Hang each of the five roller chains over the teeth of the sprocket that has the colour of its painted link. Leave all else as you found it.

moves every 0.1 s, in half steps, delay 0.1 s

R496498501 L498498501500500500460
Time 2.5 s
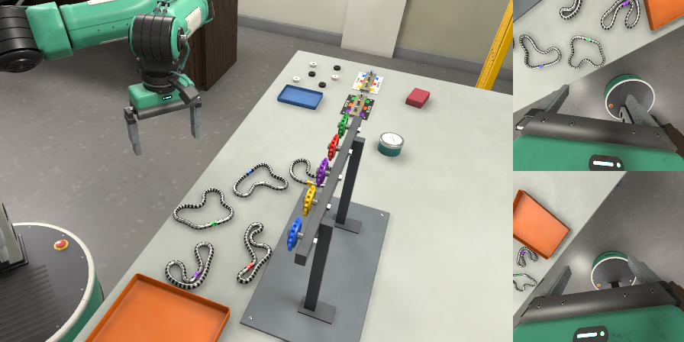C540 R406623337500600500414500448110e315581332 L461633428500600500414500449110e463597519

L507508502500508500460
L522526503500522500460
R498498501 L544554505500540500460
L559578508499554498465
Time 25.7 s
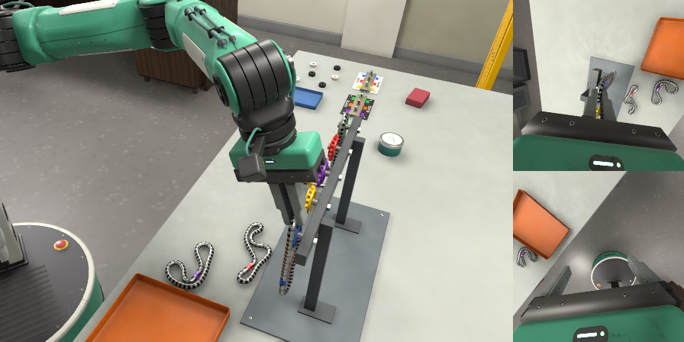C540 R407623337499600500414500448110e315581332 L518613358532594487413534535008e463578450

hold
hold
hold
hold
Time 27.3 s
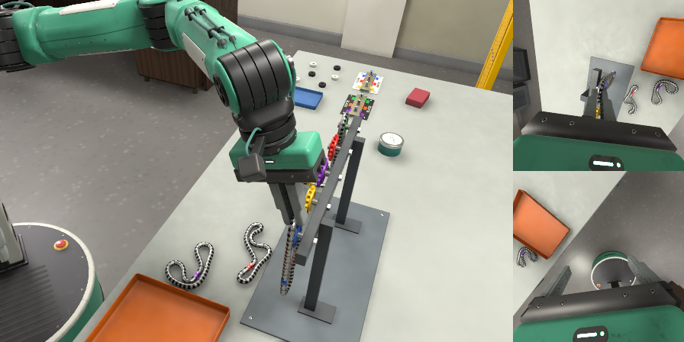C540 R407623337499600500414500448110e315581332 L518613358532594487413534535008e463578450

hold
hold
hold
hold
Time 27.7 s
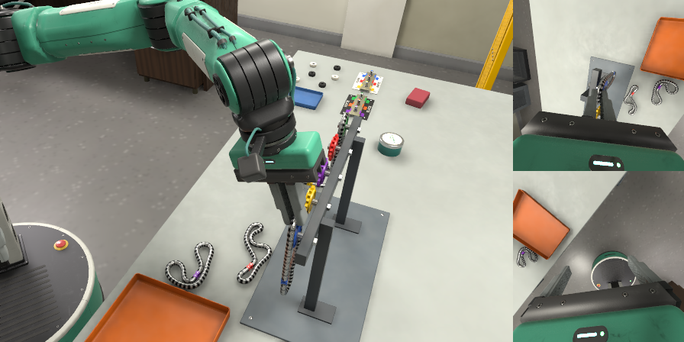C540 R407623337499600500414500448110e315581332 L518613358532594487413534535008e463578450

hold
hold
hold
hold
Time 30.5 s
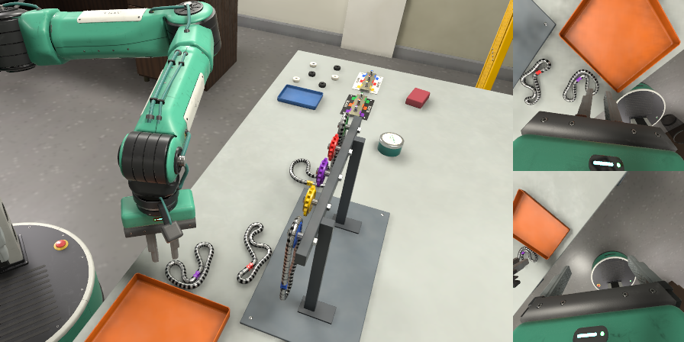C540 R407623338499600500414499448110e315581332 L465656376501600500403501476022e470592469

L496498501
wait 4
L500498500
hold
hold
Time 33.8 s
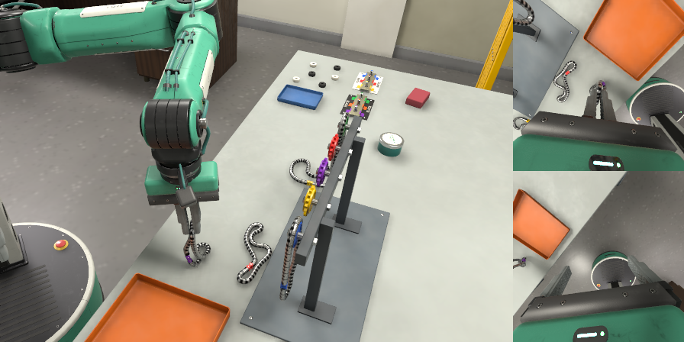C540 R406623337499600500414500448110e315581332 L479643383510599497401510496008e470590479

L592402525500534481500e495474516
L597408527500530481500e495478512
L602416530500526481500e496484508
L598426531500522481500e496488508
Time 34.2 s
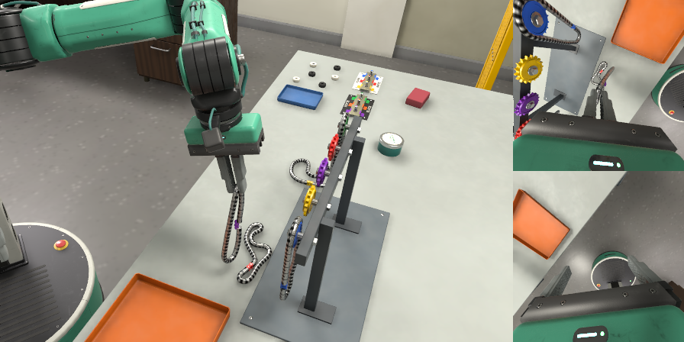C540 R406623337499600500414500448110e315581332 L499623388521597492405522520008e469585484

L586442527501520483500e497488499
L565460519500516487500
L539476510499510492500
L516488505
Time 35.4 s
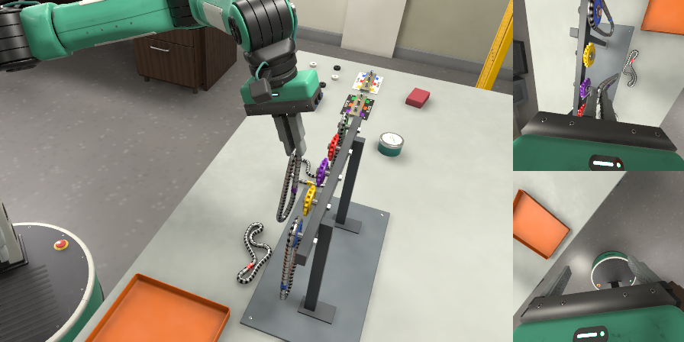C540 R407623337499600500414500448110e315581332 L520610394531594487413534535008e469583486

hold
hold
hold
hold
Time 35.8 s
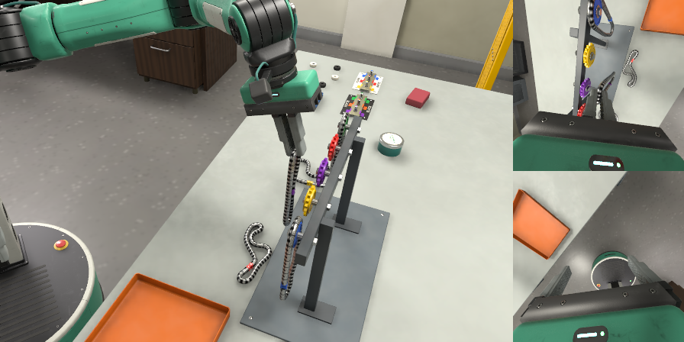C540 R407623337499600500414500448110e315581332 L520610394531594487413534535008e469583486

hold
hold
hold
hold
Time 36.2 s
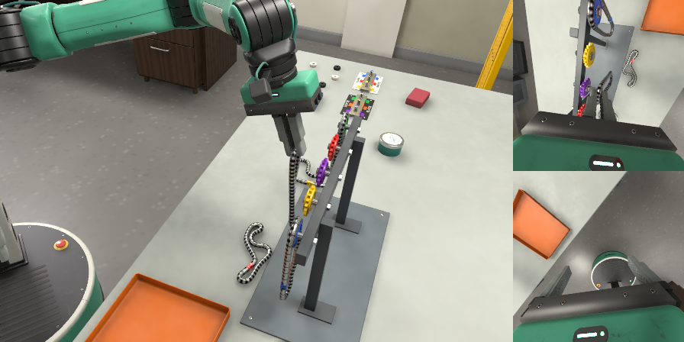C540 R407623337499600500414500448110e315581332 L520610394531594487413534535008e469583486

hold
hold
hold
hold
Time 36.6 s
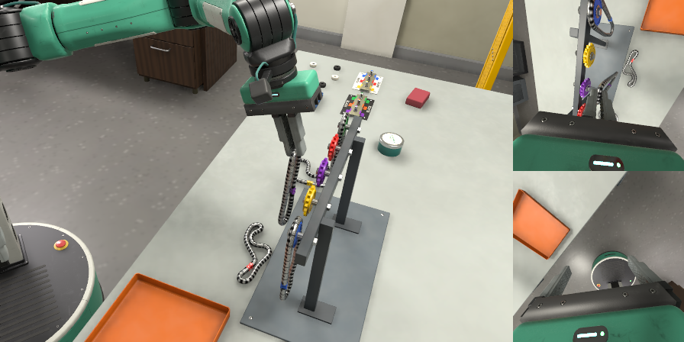C540 R407623338499600500414500448110e315581332 L520610394531594487413534535008e469583486

hold
hold
hold
hold
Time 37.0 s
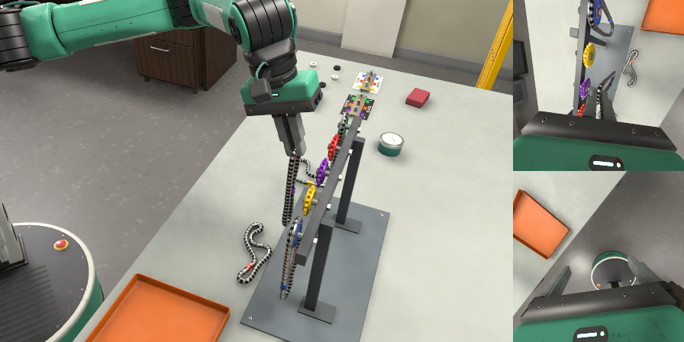C540 R407623338499600500414500448110e315581332 L520610394531594487413534535008e469583486

hold
hold
hold
hold
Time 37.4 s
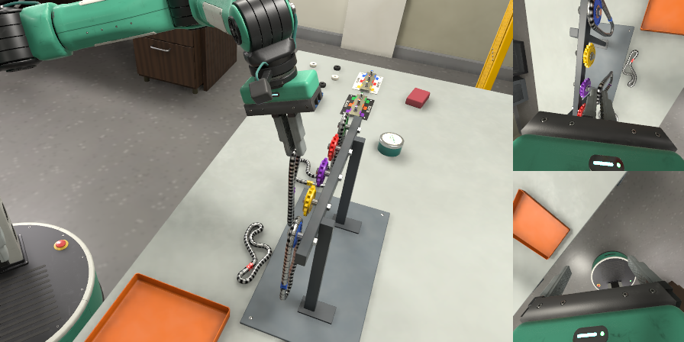C540 R407623338499600500414500448110e315581332 L520610394531594487413534535008e469583486

hold
hold
hold
hold
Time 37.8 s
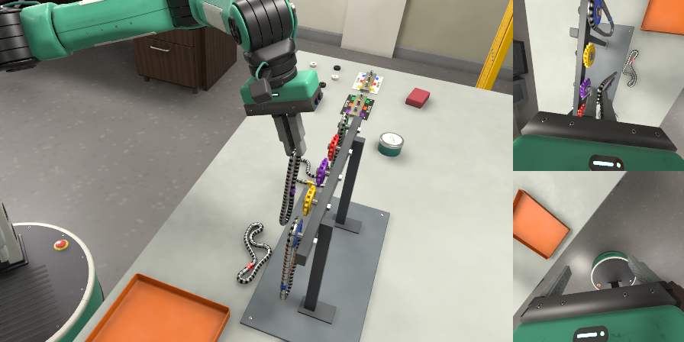C540 R407623337499600500414500448110e315581332 L520610394531594487413534535008e469583486

hold
hold
hold
hold
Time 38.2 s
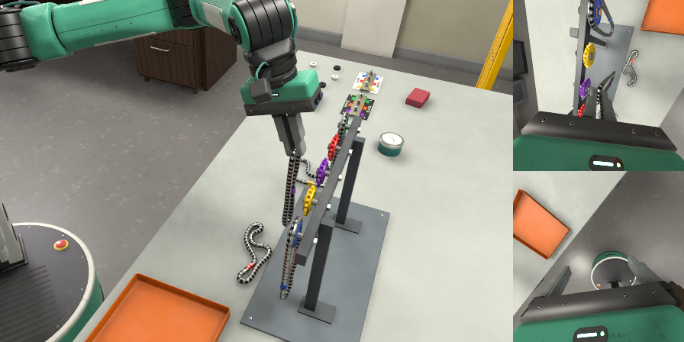C540 R407623337499600500414500448110e315581332 L520610394531594487413534535008e469583486

hold
hold
hold
hold
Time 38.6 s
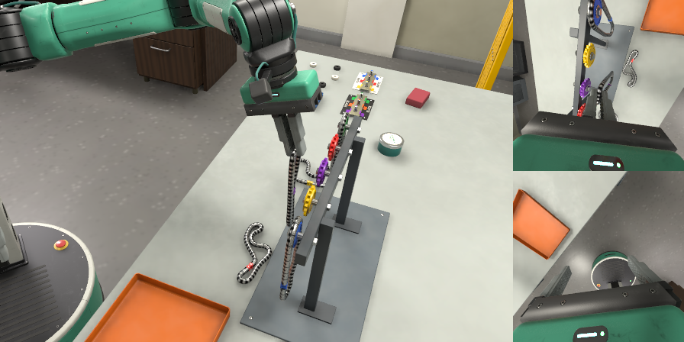C540 R407623337499600500414500448110e315581332 L520610394531594487413534535008e469583486

hold
hold
hold
hold
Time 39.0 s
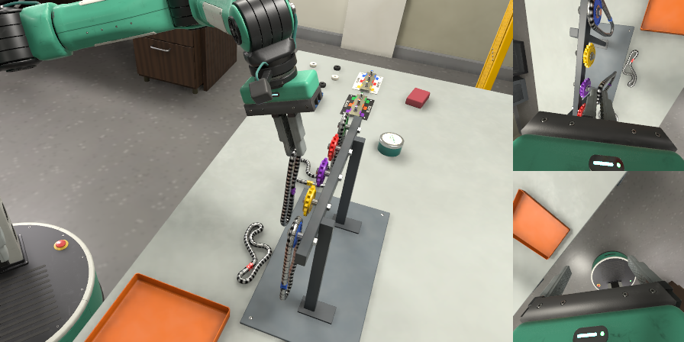C540 R407623337499600500414500448110e315581332 L520610394531594487413534535008e469583486

hold
hold
L506496494501484497500
L518496486501468497500
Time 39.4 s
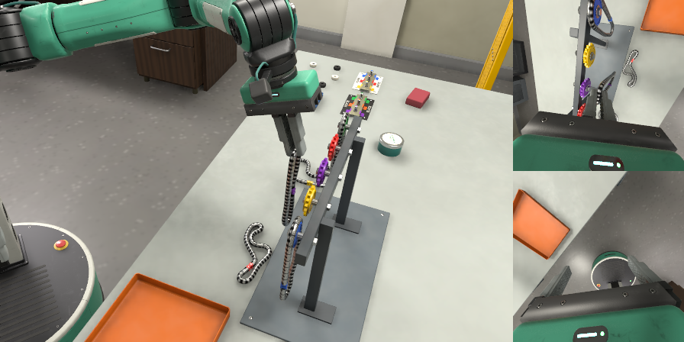C540 R407623337499600500414500448110e315581332 L520610394531594487413534535008e469583486

L527496481500460500500
L530496484500458500500
L525496492499460498500
L515496499499464498500
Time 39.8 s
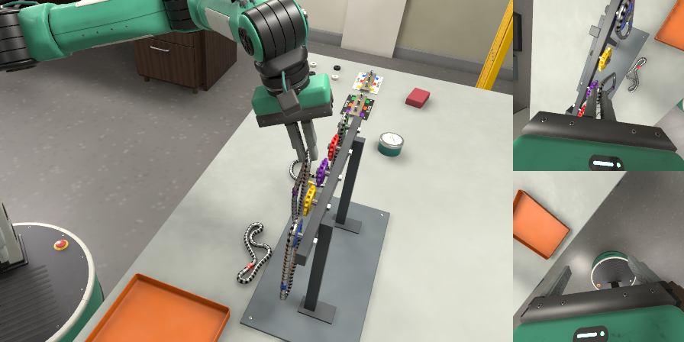C540 R407623337499600500414500448110e315581332 L526610391533594496406533511008e468581476

L509496510499476498500e496492480
L508496518
L509494527500502500500
L509496529500512500500
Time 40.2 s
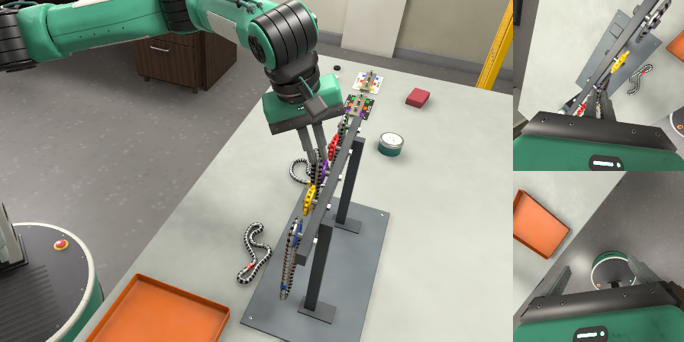C540 R407623337499600500414500448110e315581332 L529610392534594502406534495008e468579473

L510496524500528500500
L510496518500544500500
L509498510500552500500
L504500501500552500500
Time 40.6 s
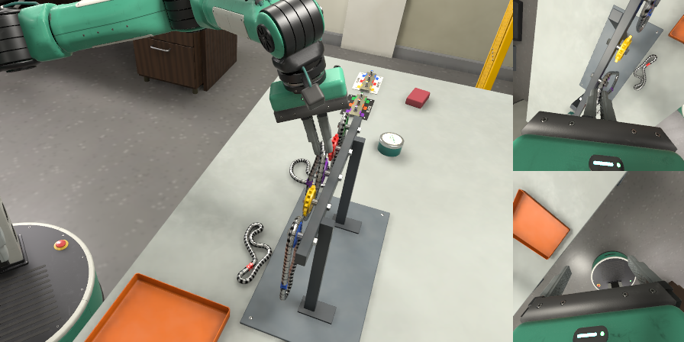C540 R407623338499600500414500448110e315581332 L532610397534594496407534512008e469581479

L496500489499534498500
L491502480499514498500
L489506480
L491508486e499496485
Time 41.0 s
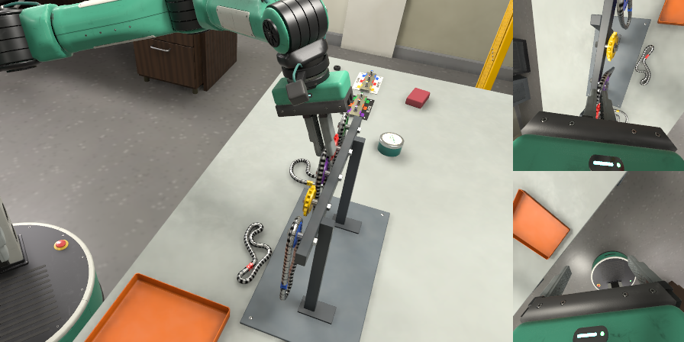C540 R407623338499600500414499448110e315581332 L532611395532594487413535535008e469583481

L494506496
hold
hold
L496496499
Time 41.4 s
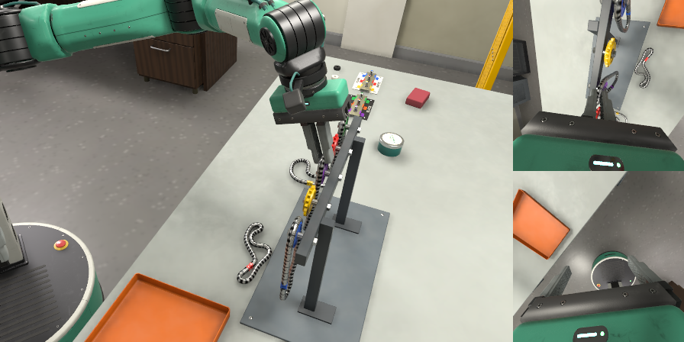C540 R407623338499600500414499448110e315581332 L531613393532594487413535535008e469583480

hold
hold
hold
L496494501
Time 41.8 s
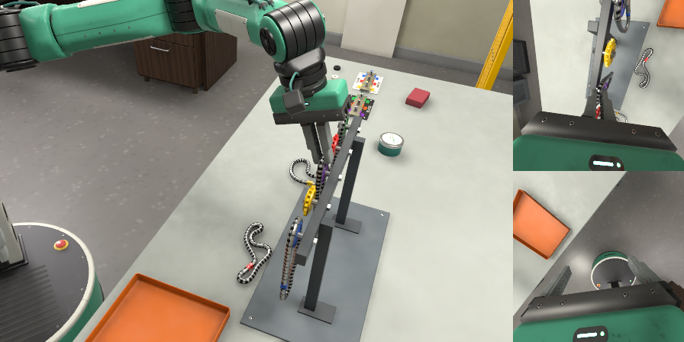C540 R407623337499600500414500448110e315581332 L531613393532594487413535535008e469583480

hold
hold
hold
hold
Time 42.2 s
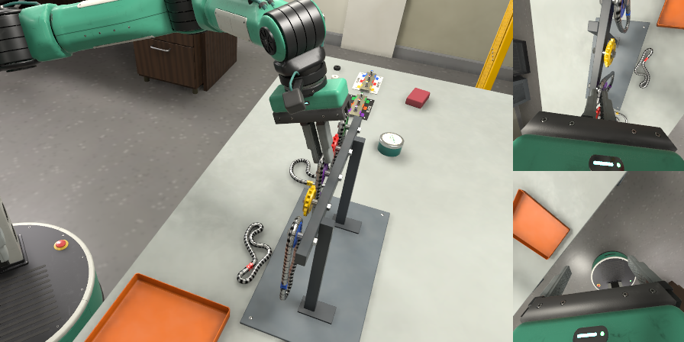C540 R407623337499600500414500448110e315581332 L531612393532594487413534535008e469583480

hold
hold
L496496501500500500514
hold
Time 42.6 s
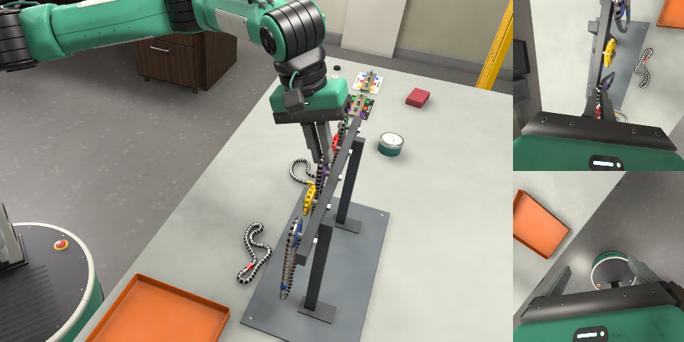C540 R407623337499600500414500448110e315581332 L531612393532594487413535535008e469583480

hold
hold
L490494503
L473484509
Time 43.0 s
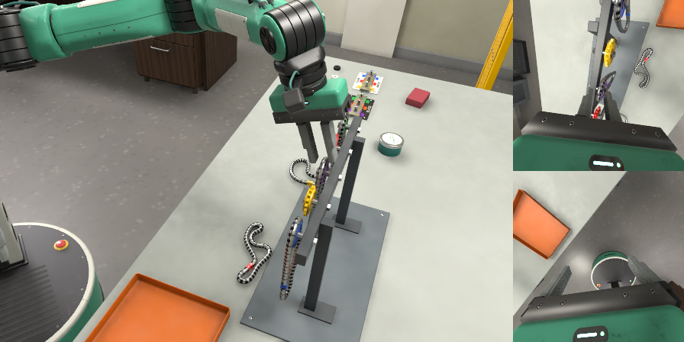C540 R406623337499600500414500448110e315581332 L531612393532594487413534535022e469583480

L457484516499494503500
L444502522497484505500
L447522519494468508500
L460534513492450513500
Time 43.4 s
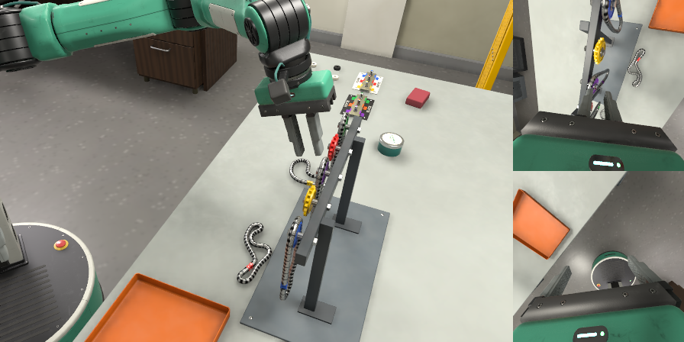C540 R406623338499600500414500448110e315581332 L524611396531594488411533530022e469584485

L473540507488438516500e502510499
L480548502487434519500e502508493
L482556502487432519500e503514495
L482562502487432517500e504520494
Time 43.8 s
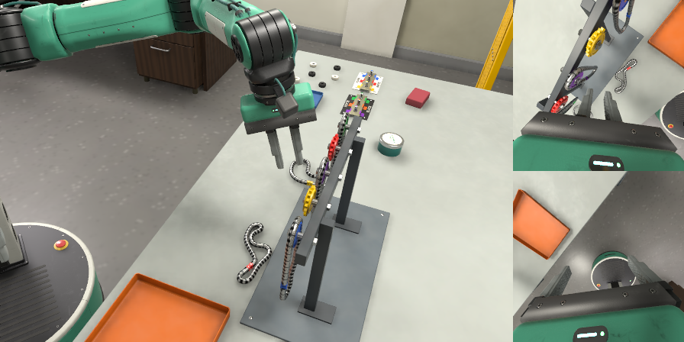C540 R407623337499600500414500448110e315581332 L518620397525597492403524490022e469586487

L482568504488432514500e504520499
L482574504490432514500
L482578502492430513500
L482582502493430511500
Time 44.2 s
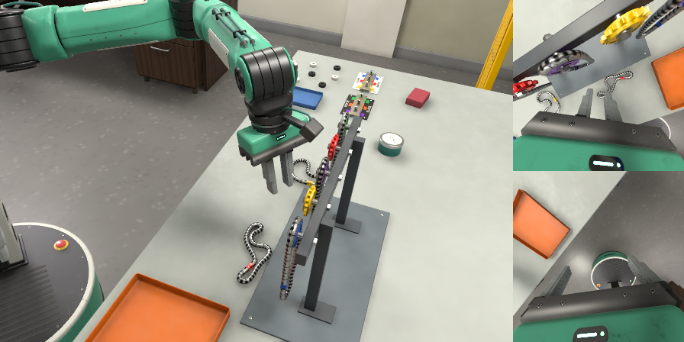C540 R407623338499600500414499448110e315581332 L515635398517598494419511443022e470590487

L484578501493436511500
L486568502494446508500
L488548502494460506500
L490528503497476503500
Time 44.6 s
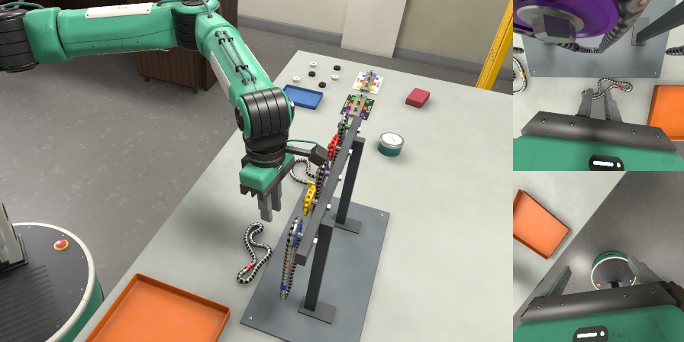C540 R407623337499600500414500448110e315581332 L512651398511599496452502412022e471596487

L494512502499488503500
hold
hold
hold
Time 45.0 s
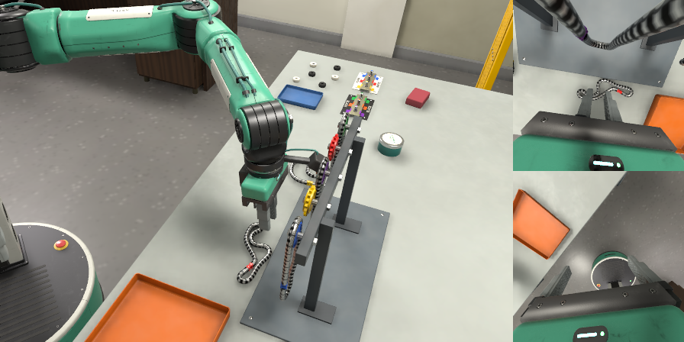C540 R406623338499600500414500448110e315581332 L511656398510599496463500407022e471597487

hold
hold
hold
L499498503
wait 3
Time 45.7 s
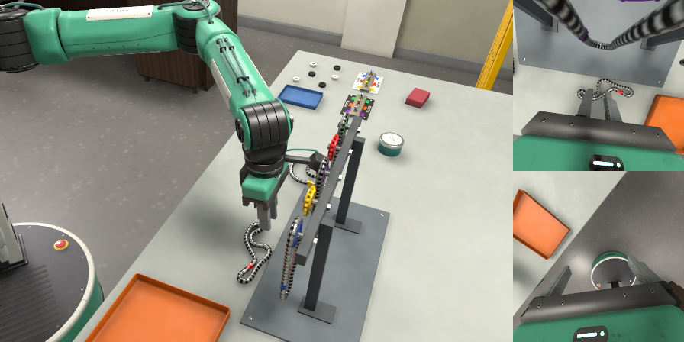C540 R407623337499600500414500448110e315581332 L511656398510599496462500407022e471597487

L494516502e500496494
L492538502e501506496
L490554503e502514493
L491558505
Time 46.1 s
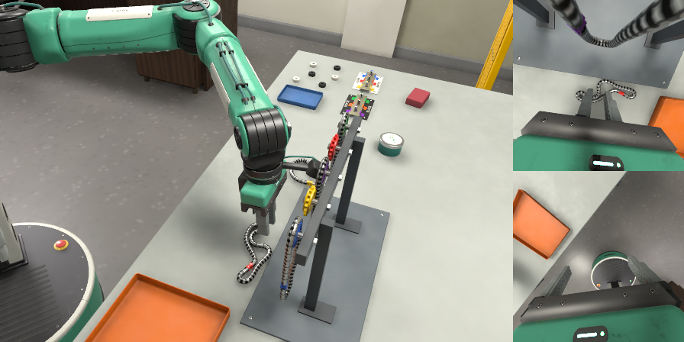C540 R406623338499600500414500448110e315581332 L511661398510599496462500407022e471597487

L493550504
L495538504
L496528501
L498522501
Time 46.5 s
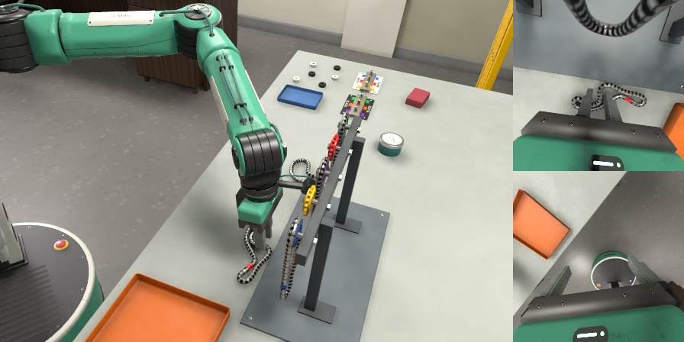C540 R407623338499600500414500448110e315581332 L510672399510599496462500407022e471601487

L497512499
L498504501
hold
hold
L498498501500498500478
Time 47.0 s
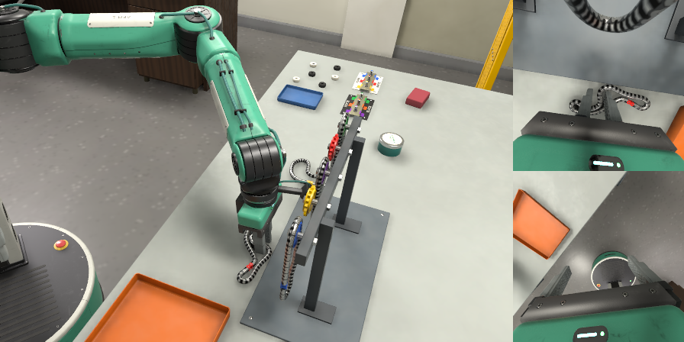C540 R406623338499600500414500448110e315581332 L510674399510599496462500407022e471602487

hold
hold
hold
L499482503
L499458503
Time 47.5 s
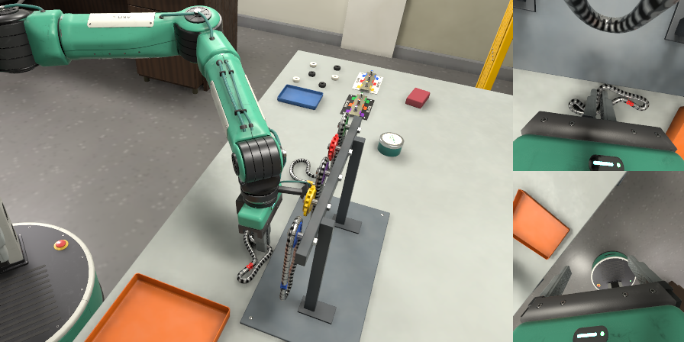C540 R406623337499600500414500448110e315581332 L510674398510599496463500407008e471602487

L499430503499506498500
L500414506501514497500e497472505
L505410509504530494500
L508418512507550489500
